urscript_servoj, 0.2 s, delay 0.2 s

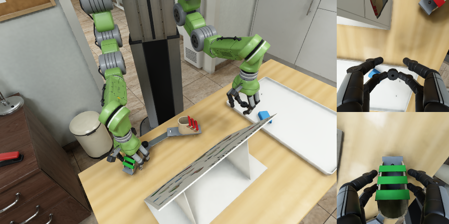R joints -7 2 63 34 138 123 -93, 559 -140 35, 0 1 -100, -55 -83 -1, 67, tips 18 -41 147, 18 41 147, -18 41 147, -18 -41 147. L joints 18 -32 89 56 59 -148 77, 430 316 110, 0 1 -100, -81 -58 0, 42, tips 18 29 147, 18 -29 147, -18 -18 145, -18 19 145. Torso joints 695. Base. Camera 988 15 713, -69 0 -72, 11 99 -10
servoj([-0.1150, 0.0341, 1.0987, 0.6006, 2.4032, 2.1480, -1.6149]) # right
rq_move(120) # right
set_thumb([0.018, -0.041, 0.147]) # right
set_index([0.018, 0.041, 0.147]) # right
set_middle([-0.018, 0.041, 0.147]) # right
set_ring([-0.018, -0.041, 0.147]) # right
servoj([0.3174, -0.5596, 1.5553, 0.9727, 1.0339, -2.5794, 1.3455]) # left
rq_move(170) # left
set_thumb([0.018, 0.029, 0.147]) # left
set_index([0.018, -0.029, 0.147]) # left
set_middle([-0.018, -0.018, 0.145]) # left
set_ring([-0.018, 0.019, 0.145]) # left
set_torso([0.695])
set_base([0.000, 0.000, 0.0000])

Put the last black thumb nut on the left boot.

servoj([-0.1145, 0.0335, 1.0963, 0.6020, 2.4056, 2.1449, -1.6135]) # right
rq_move(121) # right
set_thumb([0.019, -0.042, 0.146]) # right
set_index([0.018, 0.042, 0.147]) # right
servoj([0.0376, -0.5639, 1.5573, 0.9693, 1.0402, -2.5680, 1.6953]) # left
rq_move(168) # left
set_middle([-0.018, 0.000, 0.137]) # left
set_ring([-0.018, 0.000, 0.137]) # left
set_torso([0.696])
set_base([0.000, 0.000, -0.0003])
